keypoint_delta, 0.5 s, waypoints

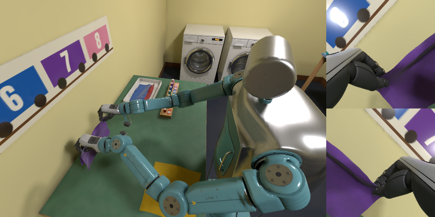R -322 622 621, -56 82 9, -81 -57 13, 0, tips 15 38 126, 21 53 126, 5 52 127. L -352 621 429, -57 82 9, 81 57 -13, 0, tips 15 -38 125, 21 -53 126, 4 -52 126. Base. Camera 818, 0 66 75, 100 -1 0

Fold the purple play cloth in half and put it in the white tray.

R499499501506504499498499500t502520493i499489495m500493496 L499499500503502500502502500t501482493i499513495m501506496 B498366488
